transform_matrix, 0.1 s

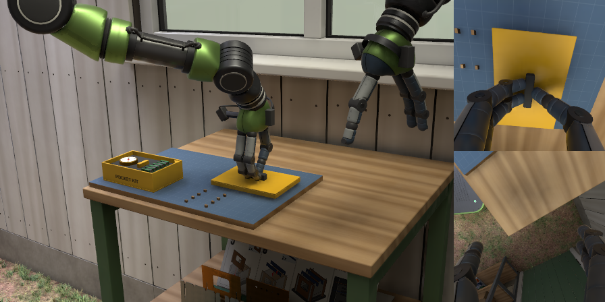R 644 -188 989, 0 0 -100, 100 0 0, 126, tips 0 -75 146, 12 74 147, -12 74 147. L 578 98 844, 0 0 -100, 90 44 0, 6, tips 0 11 145, 12 -12 146, -12 -12 146. Base. Camera 9 -823 1237, 46 84 -31, 87 -49 -4
right matrix: 0.000 1.000 -0.003 0.644 1.000 0.000 0.000 -0.188 0.000 -0.003 -1.000 0.989; gripper: 0.126; thumb: 0.000 -0.075 0.146; index: 0.012 0.074 0.147; middle: -0.012 0.074 0.147
left matrix: -0.441 0.897 -0.003 0.578 0.897 0.441 0.003 0.098 0.004 -0.001 -1.000 0.844; gripper: 0.006; thumb: 0.000 0.011 0.145; index: 0.012 -0.012 0.146; middle: -0.012 -0.012 0.146
base: 0.000 0.000 0.000

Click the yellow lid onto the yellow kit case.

right matrix: 0.000 1.000 -0.003 0.644 1.000 0.000 0.001 -0.188 0.001 -0.003 -1.000 0.989
left matrix: -0.441 0.898 -0.001 0.577 0.898 0.441 0.003 0.098 0.004 0.000 -1.000 0.873; gripper: 0.000; thumb: 0.000 -0.009 0.134; index: 0.012 0.005 0.139; middle: -0.012 0.005 0.139
